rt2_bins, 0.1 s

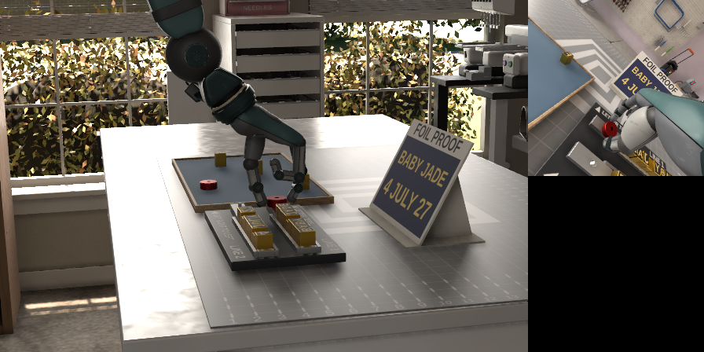R 78 -604 47, 0 0 -100, 0 -100 0, 18, tips 11 24 125, 20 70 125, 7 44 70. Base. Camera -1124 -362 348, 96 -18 -22, -19 -98 -2

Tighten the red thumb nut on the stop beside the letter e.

0 128 128 128 128 128 128 237 126 130 127 129 126 127 128 128 128 128 128 128
